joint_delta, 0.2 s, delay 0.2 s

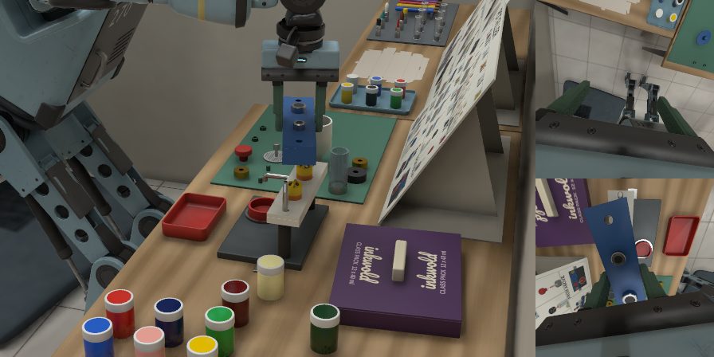R joints 143 54 -117 75 -74 87 93, 571 -445 181, 0 1 -100, -97 -24 0, 48. L joints 152 54 -81 119 127 -110 74, 353 238 356, 0 0 -100, 0 -100 0, 110. Torso joints 386. Camera 849 -1649 703, -23 86 -45, 96 26 1

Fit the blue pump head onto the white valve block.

R479496496435502494569492 L500501500501500500500500
